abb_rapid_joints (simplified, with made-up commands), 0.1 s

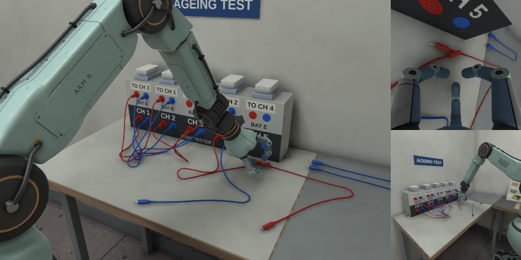R joints 2 38 100 91 -20 -2, 606 -105 34, 49 -36 -80, -18 -93 31, 26, tips 0 -21 133, 18 10 133, -18 10 133. Torso joints 218. Base. Camera -153 -468 546, 71 56 -43, 61 -79 -3
MoveAbsJ [1.7,37.7,99.9,90.9,-19.9,-2.5], v10, fine, tool0;
g_MoveTo 25.8;
Set_thumb [0.0,-20.8,132.6];
Set_index [18.0,10.2,132.7];
Set_middle [-18.4,10.4,132.7];
Set_torso [217.9];
Set_base [0.0,0.0,0.0];

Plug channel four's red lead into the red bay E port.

MoveAbsJ [-0.9,40.1,96.2,95.2,-22.6,-3.9], v200, fine, tool0;
g_MoveTo 26.0;
Set_thumb [0.0,-21.0,132.7];
Set_index [17.8,10.0,132.6];
Set_middle [-18.5,10.4,132.7];
Set_base [0.2,0.0,0.0];
